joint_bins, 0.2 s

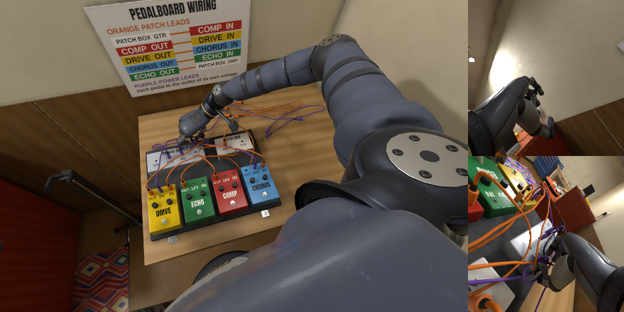R joints 76 46 -112 80 -36 30 80, 554 -176 63, 22 13 -97, 4 99 14, 11, tips 17 29 106, 17 65 108, 6 43 74, -10 40 66, -21 39 59. L joints -1 65 -13 139 153 49 -98, 520 285 368, 86 0 -50, -50 0 -86, 33, tips 15 -13 110, 15 -80 110, 7 -43 74, -10 -40 66, -21 -39 60. Torso joints 796. Base. Head -36 58. Camera 105 -40 672, 43 -31 -85, -59 -81 0

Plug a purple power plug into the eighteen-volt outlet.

127 126 129 124 129 130 127 29 128 128 128 128 128 128 128 128 128 128 128 128 128 128 128 128 128 128 128 128 128 128 90 128 128 128 128 128 128 128 128 128 128 128 128 128 128 128 128 128 128 128 128 128
